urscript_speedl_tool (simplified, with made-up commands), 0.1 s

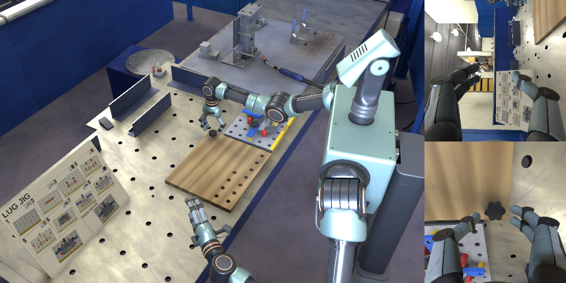R -33 1227 1443, 0 100 0, -87 -1 50, 52, tips 0 -35 146, 12 34 146, -12 34 146. L -96 1027 818, -40 -2 92, -5 100 0, 55, tips 0 37 145, 12 -35 146, -12 -35 146. Base. Camera 1283, -2 67 74, 100 3 0

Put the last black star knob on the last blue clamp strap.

right: speedl(in_tool([-0.001, -0.010, 0.046, 0.08, -0.06, -0.09]), a=5)
right: rq_move(150)
right: set_thumb([0.000, 0.000, 0.000])
right: set_index([0.000, 0.000, 0.000])
right: set_middle([0.000, 0.000, 0.000])
left: speedl(in_tool([0.000, 0.000, 0.000, 0.00, 0.00, 0.00]), a=5)
left: rq_move(143)
left: set_thumb([0.000, 0.000, 0.000])
left: set_index([0.000, 0.000, 0.000])
left: set_middle([0.000, 0.000, 0.000])
set_base([0.000, 0.000, 0.00])
